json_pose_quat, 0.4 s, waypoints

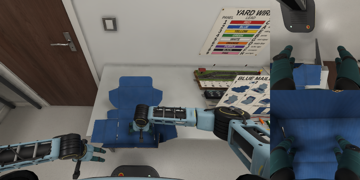R 346 -26 815, 0 0 -100, -1 100 0, 106, tips 18 -61 131, 19 61 131, -19 61 131, -19 -61 131. L 209 225 842, 0 0 -100, -1 100 0, 112, tips 18 66 131, 19 -66 131, -19 -66 131, -19 67 131. Base. Head 1 53. Camera 124 2 1505, 60 1 -80, 2 -100 0
{"right": {"position": [0.346, -0.026, 0.815], "rotation": [0.001, -0.003, 1.000, 0.001], "gripper": 0.106, "thumb": [0.018, -0.061, 0.131], "index": [0.019, 0.061, 0.131], "middle": [-0.019, 0.061, 0.131], "ring": [-0.019, -0.061, 0.131]}, "left": {"position": [0.209, 0.225, 0.842], "rotation": [0.002, -0.006, 1.000, -0.002], "gripper": 0.112, "thumb": [0.018, 0.066, 0.131], "index": [0.019, -0.066, 0.131], "middle": [-0.019, -0.066, 0.131], "ring": [-0.019, 0.067, 0.131]}, "base": [0.000, 0.000, 0.000], "head": [0.015, 0.930]}

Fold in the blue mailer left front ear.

{"right": {"position": [0.346, -0.027, 0.808], "rotation": [-0.001, -0.004, 1.000, 0.001], "gripper": 0.102, "thumb": [0.018, -0.059, 0.131], "index": [0.019, 0.059, 0.132], "ring": [-0.019, -0.058, 0.133]}, "left": {"position": [0.220, 0.224, 0.841], "gripper": 0.111, "index": [0.019, -0.065, 0.131], "ring": [-0.019, 0.066, 0.131]}}
